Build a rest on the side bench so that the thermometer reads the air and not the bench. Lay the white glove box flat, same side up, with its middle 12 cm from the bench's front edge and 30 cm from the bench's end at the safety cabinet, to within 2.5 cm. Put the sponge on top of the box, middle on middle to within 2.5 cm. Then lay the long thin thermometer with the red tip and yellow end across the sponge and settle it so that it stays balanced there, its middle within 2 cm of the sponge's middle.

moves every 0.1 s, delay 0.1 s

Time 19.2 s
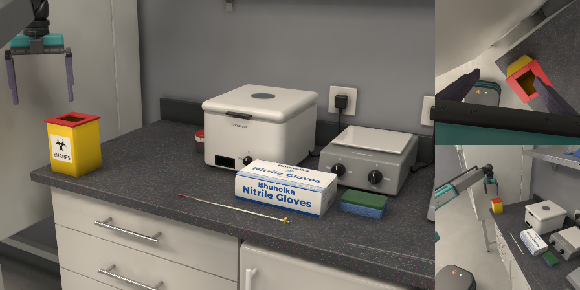C519 R379585581500600500596500527128e378521557

hold
R505500498
R513500495
R525501491500498500500
R536502487500497500500
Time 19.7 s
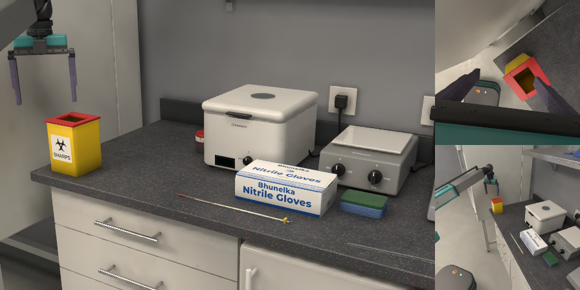C519 R383585579500600500596500527128e380521556

R544503484500496500500
R550503482500495500500
R552503481500494500500
R552503481500493500500
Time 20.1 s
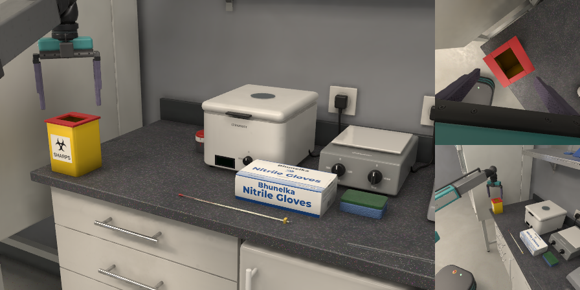C519 R402586572500600500594500533128e395522549

R552503481500492499500
R552503481500492499500
R552503481500492499500
R552503481499492500500
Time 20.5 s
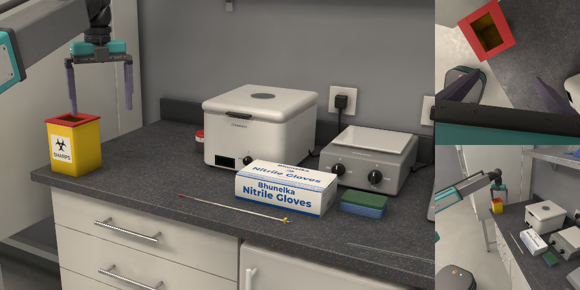C519 R424588564500600501590500544128e415523542

R552504481499492500500
R552505481500491499500
R552505481500491499500
R552505481500491499500
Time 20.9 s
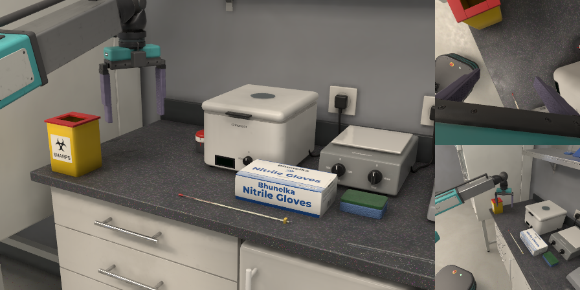C519 R446589556500600500583500555128e434524535

R552506481500491499500
R551506481500491500500
R551506481500491500500
R552507481500491499500
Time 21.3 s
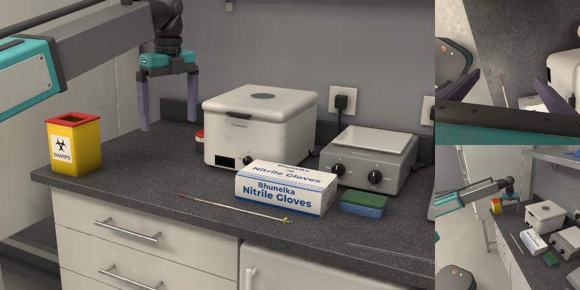C519 R468592548499600500575501566128e453527528

R552508481500491499500
R551509481500491499500
R551510481500492499500
R551510481500492500500
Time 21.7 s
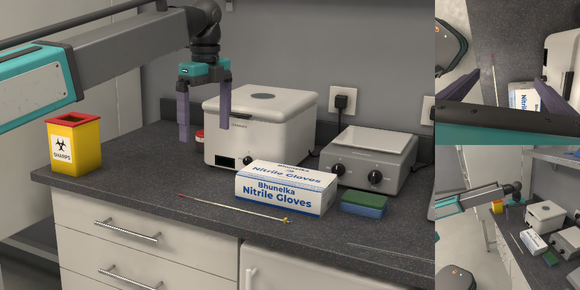C519 R490596540500600500565500576128e473529521

R551510482500493500500
R551511483500493499500
R551513484499493499500
R551515485499494499500
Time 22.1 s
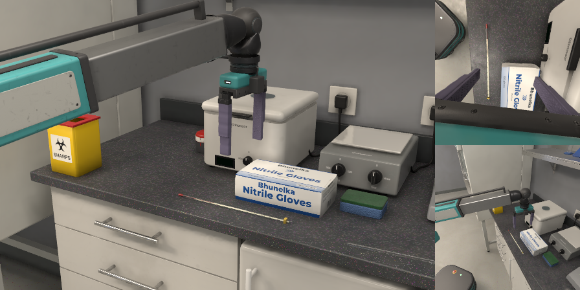C519 R512600532500600500557500582128e492533515

R549517490500495499500
R543519495500496500500
R532519500500497500500
R520516504
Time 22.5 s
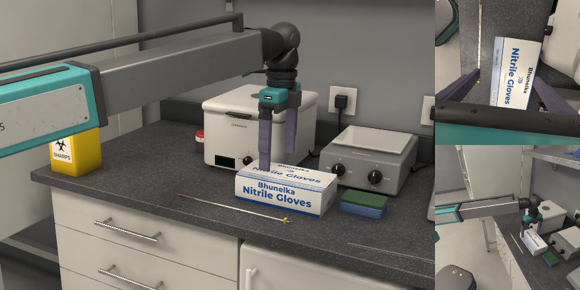C519 R532608528499600500551501586128e511539512

R509510505
hold
R500501501
hold
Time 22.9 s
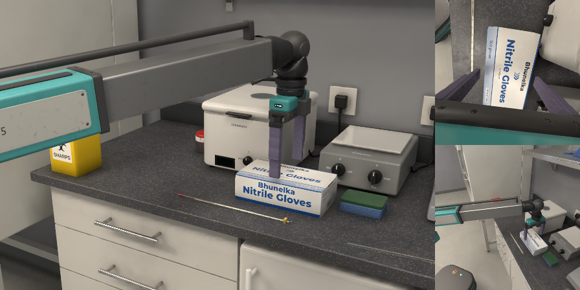C519 R535611529500600500550500587128e517544514

hold
R500501501
R500503501
R500505501500499500500
R501505501
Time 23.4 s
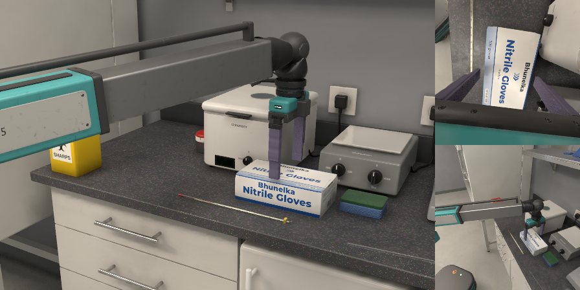C519 R535613530500600500550500587128e516545514

R501505501
R500505500
R500505500
R500505500
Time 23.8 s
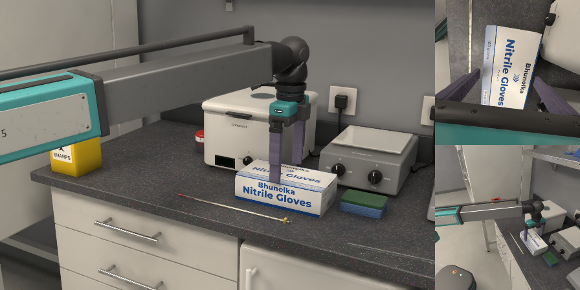C519 R535615530500600500549500587128e517546514

R500506500
R500506500
R500506500
R500505500
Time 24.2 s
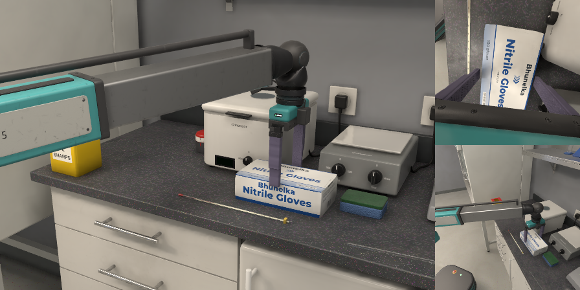C519 R536617530500600500549500587128e517548514

R500505500
R500505500
R500506500
R500505501
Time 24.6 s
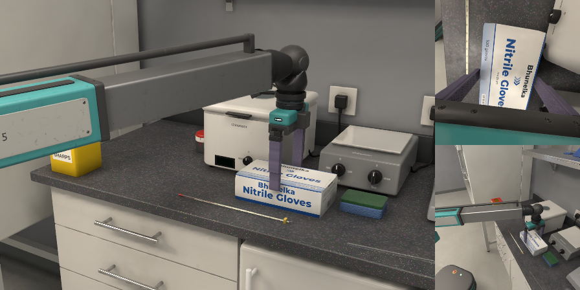C519 R536619530500600500549500587128e517550514

R500505501
R500505500
R500505500
R500505500
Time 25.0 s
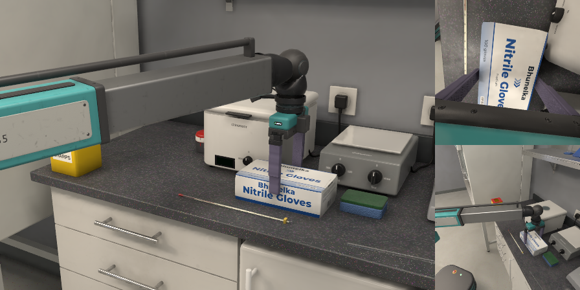C519 R536622530500600500549500587128e517552514

R500504500
hold
R500501500500500500489
hold
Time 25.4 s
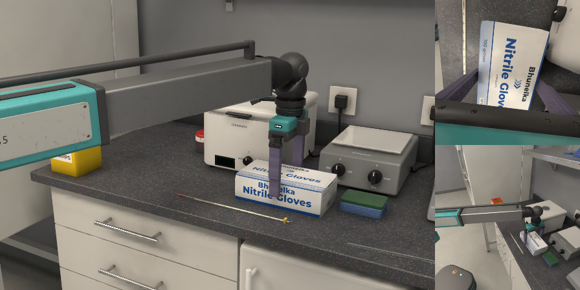C519 R536623530500600500549500587128e517554514

hold
hold
hold
hold
R497494497500500500495
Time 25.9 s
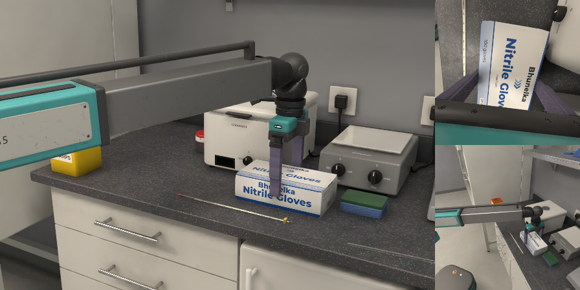C519 R536623530500600500549500587121e517554514

R492488494
R480483494
R468481498
R458486507
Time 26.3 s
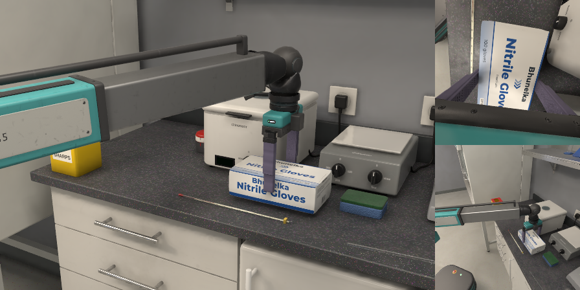C519 R530619528500600500549500587120e513551512

R453493514
R451497519
R452498521
R452498522
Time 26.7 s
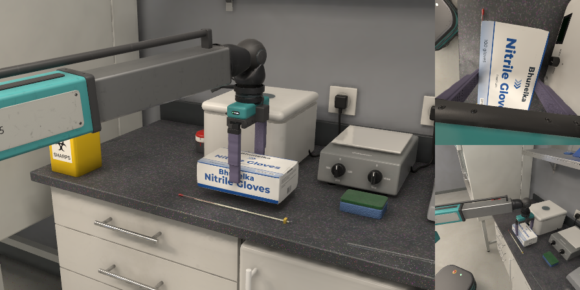C519 R510616534500600500549500587120e495548516

R452498522
R452498521
R452498521
R452498521
